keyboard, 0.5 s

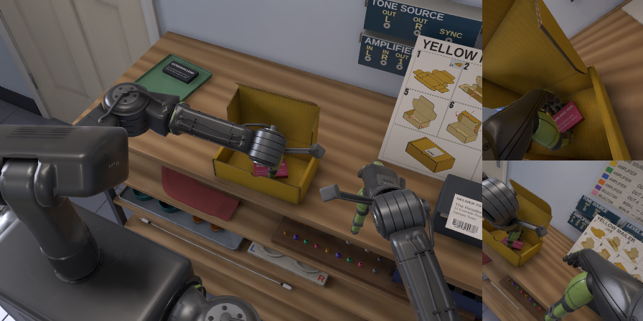R 187 779 547, -13 97 22, 27 -18 95, 96, tips 15 -12 123, 21 106 124, 4 106 125, -13 107 122, -28 103 103. L 23 907 736, -5 100 0, -5 0 -100, 44, tips 16 -22 124, 21 -81 125, 4 -80 125, -13 -83 122, -28 -86 110. Base. Camera 1704, -4 76 65, 100 6 0

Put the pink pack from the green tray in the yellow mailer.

L> a7 r53 s5 z3 thumb 0 11 2 index 0 -10 0 middle 0 -6 1 ring 0 -2 0 little 0 -1 0
